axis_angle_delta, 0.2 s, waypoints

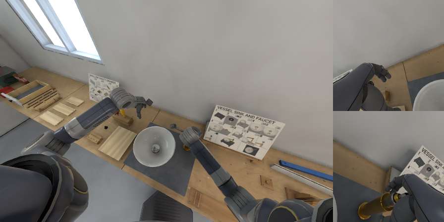R 466 -100 1017, -1 0 -100, 89 -46 0, 55, tips 15 12 124, 23 82 126, 6 81 125, -10 41 63, -22 40 57. L 520 211 1174, 0 0 -100, -100 0 0, 69, tips 15 -5 125, 24 -88 126, 6 -88 125, -10 -40 66, -21 -39 60. Base. Camera 111 10 1679, 65 8 -76, 13 -99 0

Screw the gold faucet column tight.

right position: 0.0 0.0 0.1; rotation: 0.00 0.00 1.00 23.5; gripper: 5.5; thumb: 0.0 0.0 0.0; index: 0.0 0.0 0.0; middle: 0.0 0.0 0.0; ring: 0.0 0.0 0.2; little: 0.0 0.1 0.1
left position: 0.0 0.0 0.0; rotation: 0.76 0.62 0.20 0.1; gripper: 6.9; thumb: 0.0 0.0 0.0; index: 0.0 0.0 0.0; middle: 0.0 -0.1 0.0; ring: 0.0 0.0 0.0; little: 0.0 0.0 0.0
base: 0.0 0.0 0.0
